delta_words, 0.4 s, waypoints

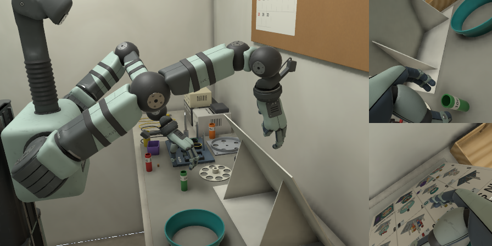R 209 319 796, -5 69 73, 31 70 -64, 81, tips 13 -11 103, 20 89 104, 5 90 105, -8 34 55. L -27 507 969, 1 100 0, -89 0 46, 48, tips 13 -9 105, 20 -70 105, 5 -70 105, -8 -34 56. Base. Camera 620, -2 35 94, 100 5 0

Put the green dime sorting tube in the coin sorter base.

R right 0t500500500i500500500m500500500r500499500 L down 20 near 1 tipaway 0 close 19t500489500i500511500m500511500r500500499 B500500500
